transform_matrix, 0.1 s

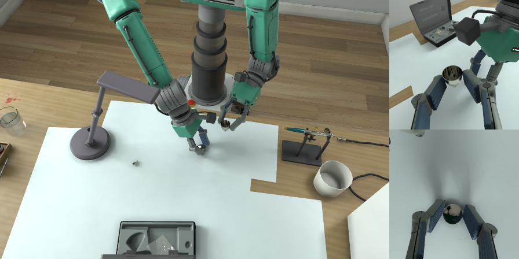R 545 133 19, 5 46 -89, 99 -11 0, 30. L 500 192 109, 89 -27 -37, -29 -96 0, 27. Base. Camera 1035 264 848, -54 -17 -82, -31 95 0
right matrix: 0.100 0.994 0.051 0.545 0.881 -0.112 0.459 0.133 0.462 -0.001 -0.887 0.019; gripper: 0.030
left matrix: 0.359 -0.288 0.888 0.500 -0.109 -0.958 -0.266 0.192 0.927 -0.002 -0.375 0.109; gripper: 0.027
base: 0.000 0.000 0.000

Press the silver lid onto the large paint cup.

right matrix: 0.099 0.994 0.052 0.545 0.881 -0.112 0.460 0.134 0.463 0.000 -0.886 0.035; gripper: 0.026
left matrix: 0.358 -0.287 0.888 0.500 -0.109 -0.958 -0.266 0.192 0.927 -0.002 -0.375 0.109; gripper: 0.000
